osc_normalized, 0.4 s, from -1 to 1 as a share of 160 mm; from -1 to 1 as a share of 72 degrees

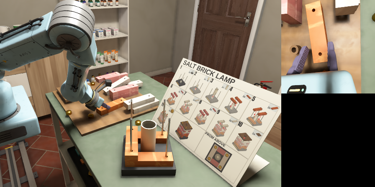R 465 -83 50, 71 11 -70, 15 -99 0, 49. Base. Camera 119 -842 544, 51 73 -46, 83 -56 2

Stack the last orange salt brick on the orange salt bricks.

[0.004, 0.003, -0.116, 0.000, 0.000, 0.000, -0.35, 0.000, 0.000, 0.000]
